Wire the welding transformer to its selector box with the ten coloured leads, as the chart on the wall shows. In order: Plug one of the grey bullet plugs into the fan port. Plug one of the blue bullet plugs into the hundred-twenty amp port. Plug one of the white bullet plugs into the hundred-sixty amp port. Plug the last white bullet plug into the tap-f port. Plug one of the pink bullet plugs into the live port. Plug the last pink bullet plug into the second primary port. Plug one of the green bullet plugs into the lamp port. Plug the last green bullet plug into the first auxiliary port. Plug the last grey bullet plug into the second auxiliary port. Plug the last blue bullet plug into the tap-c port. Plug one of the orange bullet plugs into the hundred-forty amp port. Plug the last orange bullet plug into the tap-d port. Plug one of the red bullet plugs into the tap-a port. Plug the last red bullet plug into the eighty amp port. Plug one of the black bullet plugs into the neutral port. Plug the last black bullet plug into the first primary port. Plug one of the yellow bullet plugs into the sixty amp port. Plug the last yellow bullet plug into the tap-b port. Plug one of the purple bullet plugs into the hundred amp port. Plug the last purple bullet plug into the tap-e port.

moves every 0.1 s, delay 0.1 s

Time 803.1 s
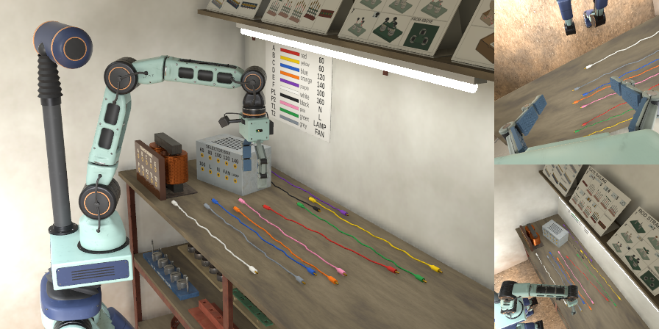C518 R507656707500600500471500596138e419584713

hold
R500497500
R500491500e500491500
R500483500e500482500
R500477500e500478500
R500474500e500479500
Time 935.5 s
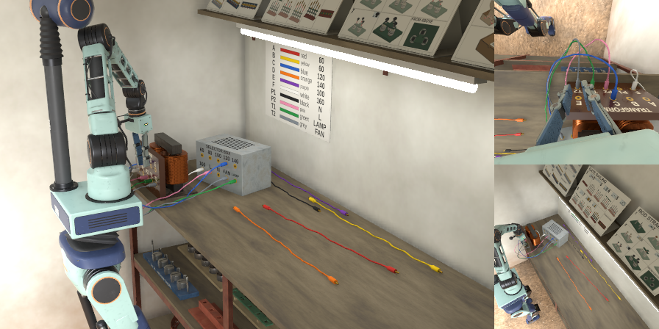C518 R401696869505600507425499567025e382571797

R546509459499475500500
R553511470499475500500
R558513482499476500500
R559514490499477499500
R561514495500477499500
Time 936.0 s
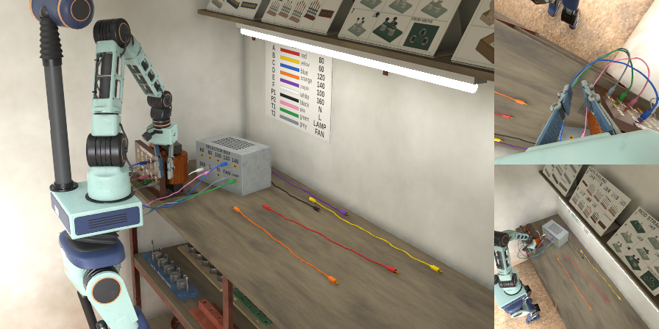C518 R430701850501600509403499524025e402568792

R562515496500477499500
R563515496500477499500
R562516496500477500500
R561516496500477500500e543522511
R559516497501478499500e540523508
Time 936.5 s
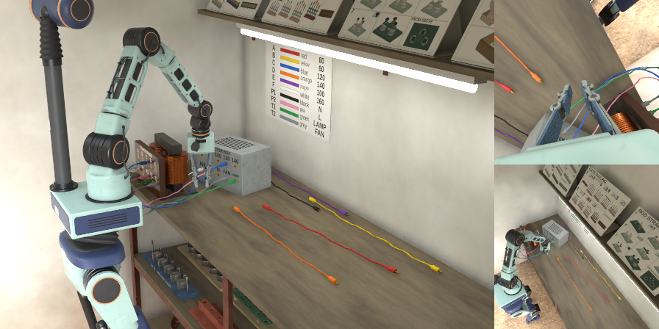C518 R464710848497600508402499481025e425578800

R549516498501481499500
R540515498500485499500
R525512499500491499500
R512509500501495499500
R504506501
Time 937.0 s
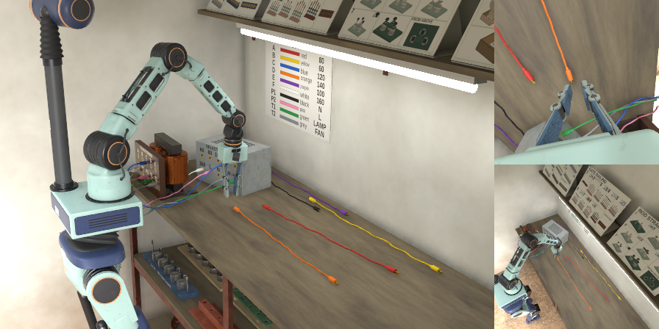C518 R485718847495600508411499455025e440587801

R502502501
hold
hold
hold
hold
hold
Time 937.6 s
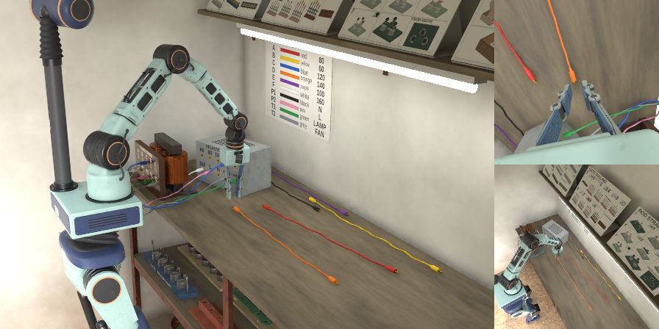C518 R486719847496600508411500454025e440588802

R503506497
R506512494
R508521493499499500500
R508526494
R505524496
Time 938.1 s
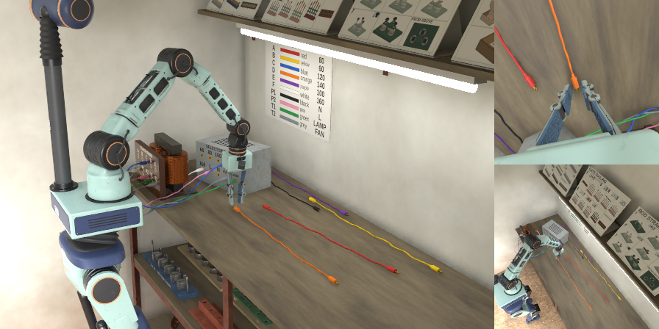C518 R489727845496600507412500453025e445593803

R502517499
R500508501
hold
R499502501500500500476
hold
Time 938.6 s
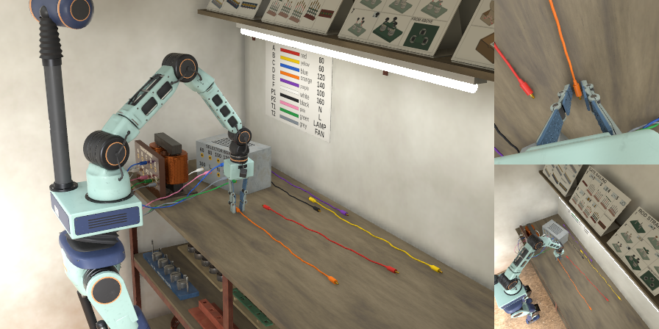C518 R490731845496600507412500453024e446595804

hold
hold
hold
hold
hold
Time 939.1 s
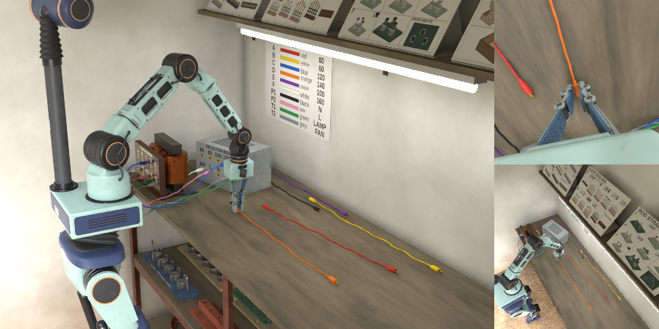C518 R490731845496600508412500453012e446595804

hold
R499495499500501500500
R499486499500503500500
R499472502500507500500
R498462507500513500500
R494461517500521500500
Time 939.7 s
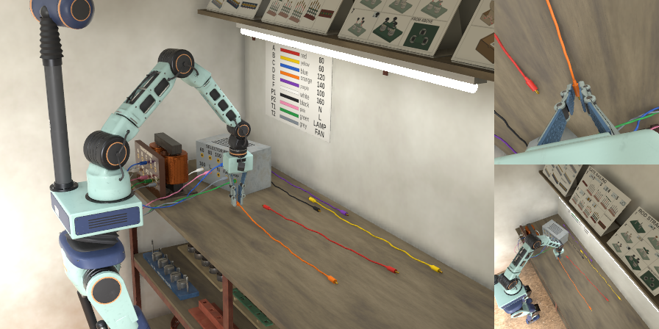C518 R489723845497600508408500460012e443591802

R490466528500529500500e469489513
R488474534499533500500
R488478536499533500500
R488481535500533500500
R488483535500533500500
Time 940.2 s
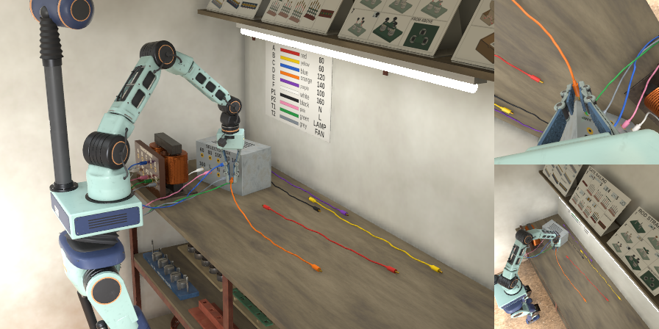C518 R483707861501600508401500515012e428586808

R489485535500533500500
R490488536500532500500
R493496532500527499500
R496503527500522499500
R499508517501513500500
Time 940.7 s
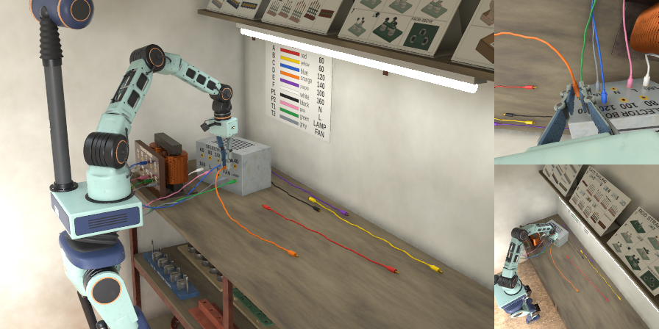C518 R478702880506600505427501568012e418594821

R502510509501506500500
R503508503
hold
R500501500
hold
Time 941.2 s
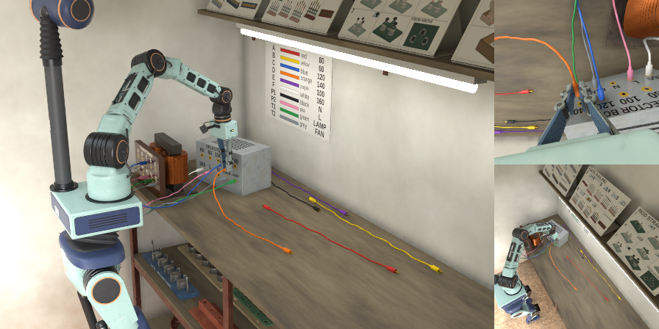C518 R478705883506600505430500572012e418597823

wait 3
R502499502500501500500
R504498504
R505498504
R504499504
R504500504
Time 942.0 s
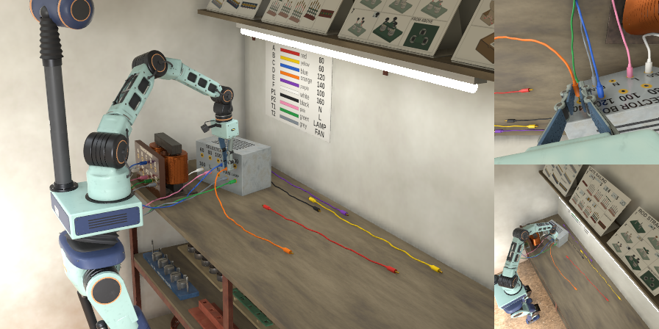C518 R480705884506600505431501572012e419598824

R504500504
hold
hold
R501500501
hold
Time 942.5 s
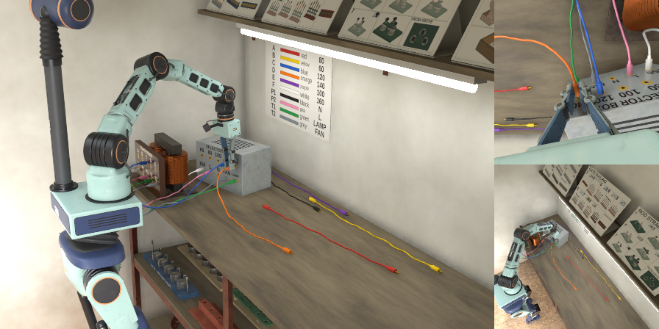C518 R481704886506600505431500572012e421599824

hold
R504500504
R507500507
R509500509
R511500510
R509500508
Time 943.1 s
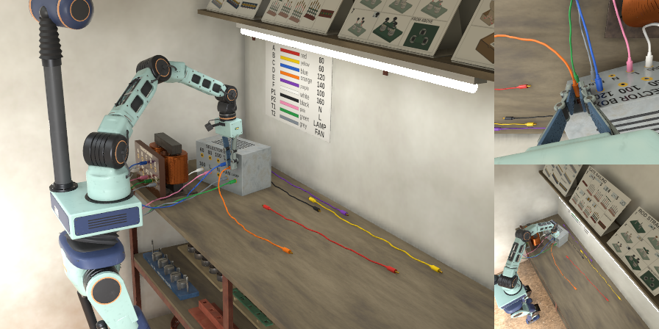C518 R483704887505600504431501572012e422602825

R507500507
R504500504e495497500
R500500500e492493499
R500500500
R500500500
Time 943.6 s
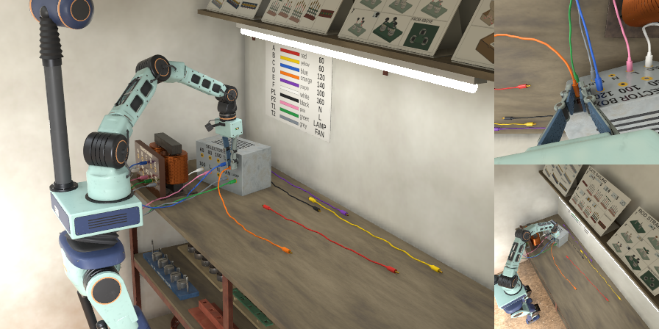C518 R483705887506600505431500572012e421601825

hold
hold
R500500500501500500512
hold
hold
hold
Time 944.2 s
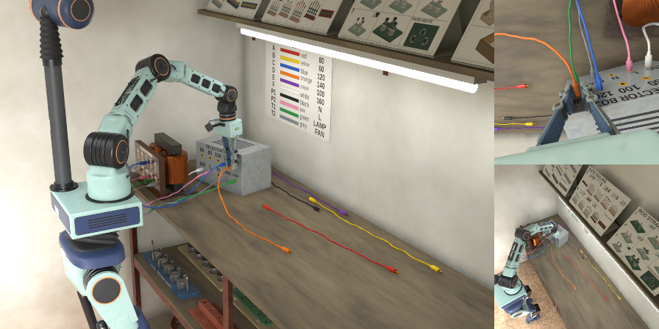C518 R483704887506600506431500572024e421601825

hold
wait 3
R498494498
R496488494500501500500
R496482484500504500500
R500481473500508500500
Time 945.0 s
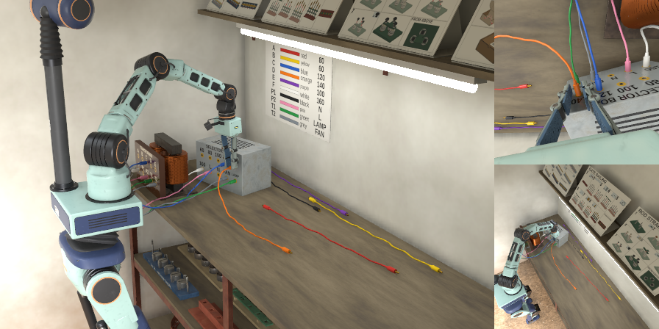C518 R482702886506600506431500573024e420599824

R509490458500514500500
R519502446499520500500
R523509442499522501500e504489488
R523509442500522501500e506491489
R523508442500522500500
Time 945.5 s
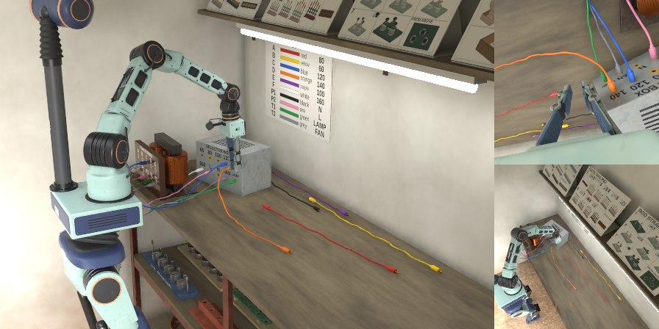C518 R490700859507600504459500591024e420587814

R523508441499522500500
R523509442499523500500
R523509442500523500500
R523509441499522500500
R523509441499522499500e517504493
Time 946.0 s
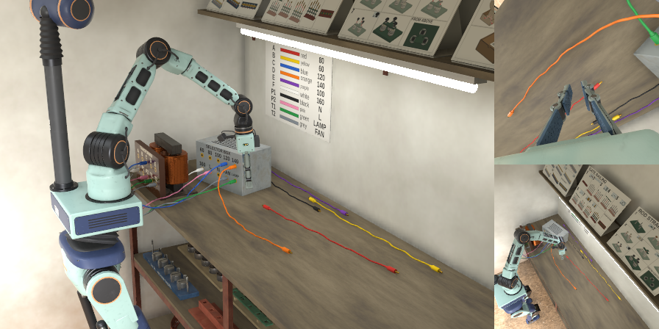C518 R503704827508600501500499600024e428585808

R522509442499522499500e518506494
R522508443500522500500e522507492
R524508442500522500500
R523509442499522500500
R523508442499522500500
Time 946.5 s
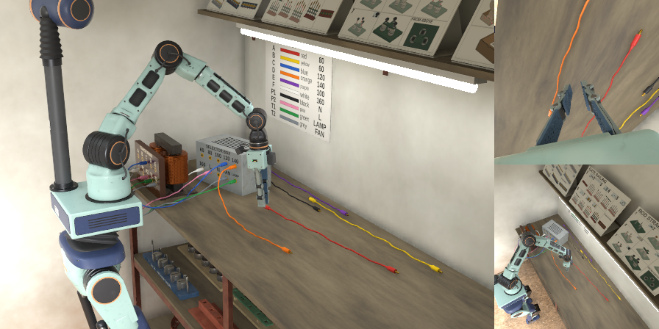C518 R516709796507600497541500591024e441589803

R523509442500522499500
R523510442500522499500
R522510444500521499500e529520486
R519511452499518500500e526520488
R515510463499514500500e521517488
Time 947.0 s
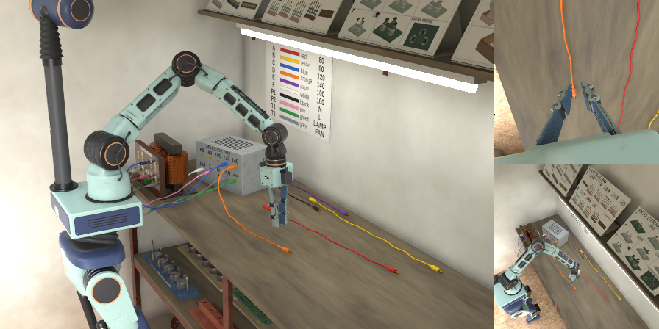C518 R529715765506600494574500567024e457599795

R509509476500509499500
R505508487500505499500
R503505496
R501503498
hold
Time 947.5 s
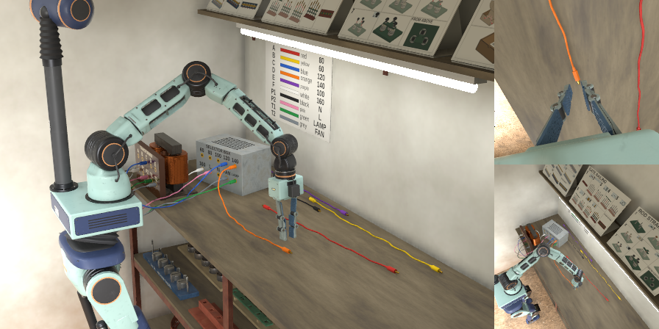C518 R533719756505600493582500558024e461603792

hold
hold
hold
hold
R499505504500499500500
R497512507499498500500
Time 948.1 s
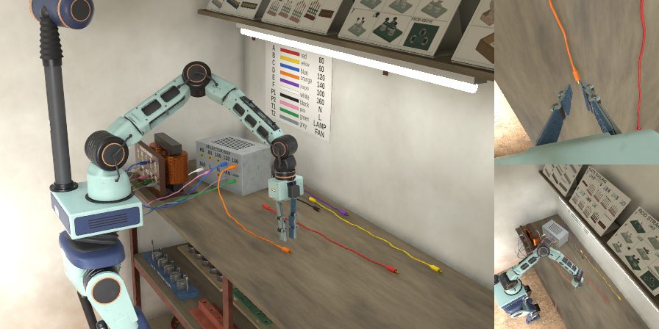C518 R533719755505600493581500558024e461603792

R496521509499497500500
R496527510500496500500
R498525506
R500518501
R501508499
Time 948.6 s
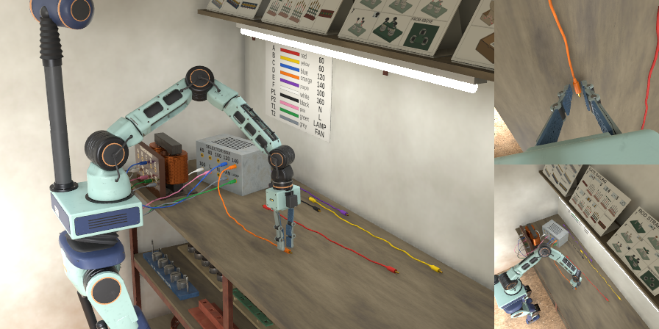C518 R531730759505600493579500562024e463607793

hold
hold
R500501500500500500490
R500501500500500500490
R500501500500500500490
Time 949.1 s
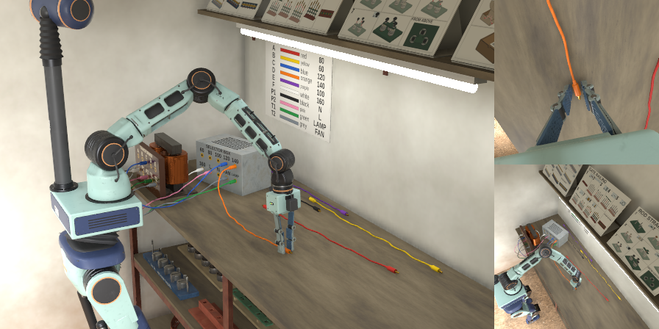C518 R531731759506600493579500562024e464608793

R500501500500500500484
hold
hold
hold
hold
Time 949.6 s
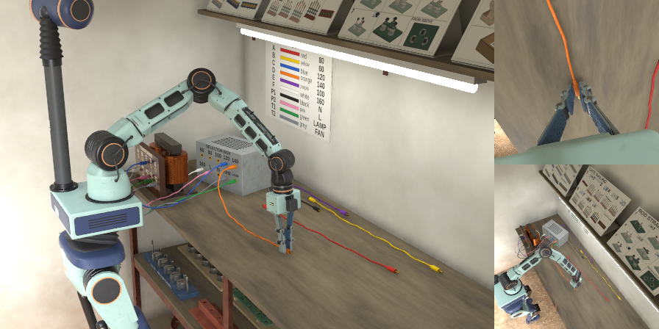C518 R531732759506600493579500562012e464608793

hold
hold
R500494501500499500500
R499486502500497500500
R495473504500495500500
R488464509500493501500e479475507
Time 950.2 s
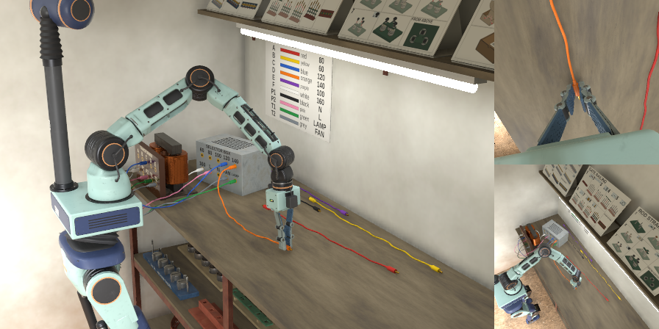C518 R531728760506600493577500564012e463606793

R474466520500489501500
R460476532499487501500
R453484537499488500500
R450489539500488501500
R449492539500488501500
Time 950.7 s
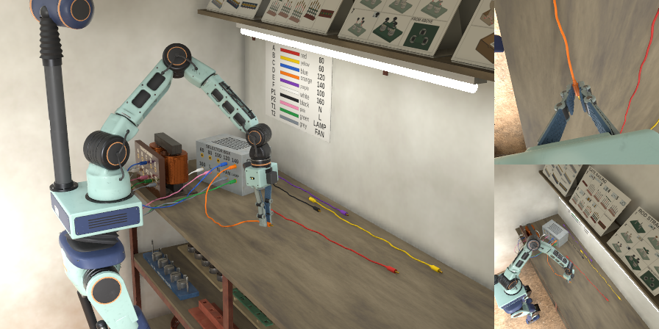C518 R509713776508600494560500580012e440586799

R449492539500488501500
R449492539500488501500e456479503
R450492538500487501500e457482501
R450492539500487502500e458483498
R450492538500488501500e459485495
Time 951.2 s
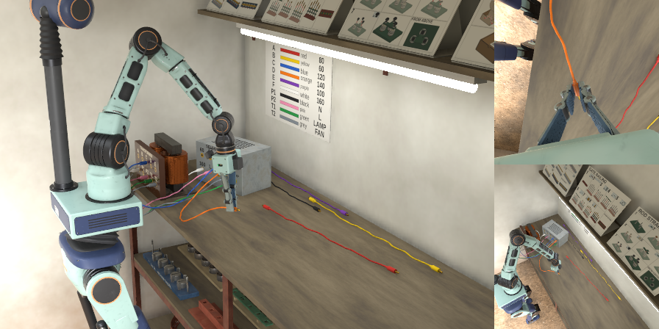C518 R484709794509600496541500591012e420576799

R449492539501488501500e459487492
R450491539501488501500e462489490
R450491539500488501500e465490489
R449492539500488501500e468492488
R450492539500488501500
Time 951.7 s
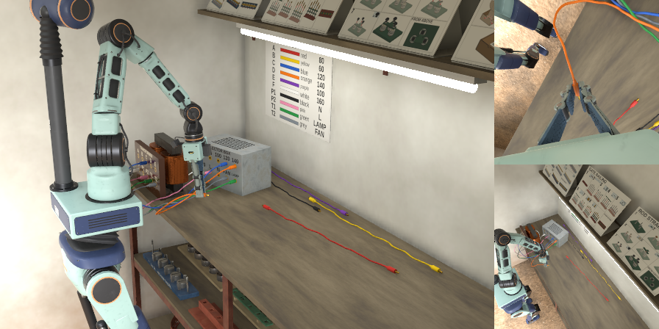C518 R454704817509600498518500598012e395568793

R450491539500487501500
R450491539500487501500
R449492539500488501500
R450492540501488501500
R451492541501487501500
